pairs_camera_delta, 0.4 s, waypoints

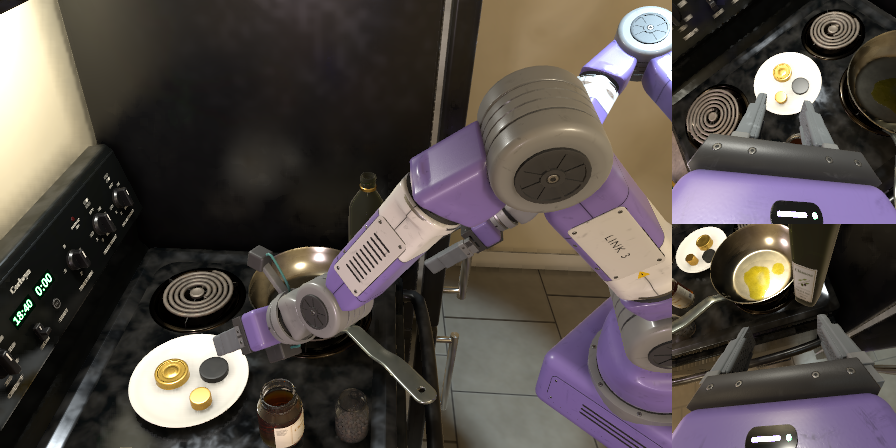R 183 45 1043, -72 48 50, 19 -56 81, 88. L -140 166 819, -62 34 70, 71 -13 69, 47. Camera 786, -1 -82 -58

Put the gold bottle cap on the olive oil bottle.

R: position x=-53 y=+12 z=+14 rotation rx=+6.5 ry=+8.3 rz=+24.5 | L: position x=-54 y=+43 z=+46 rotation rx=-1.5 ry=+7.0 rz=-10.9
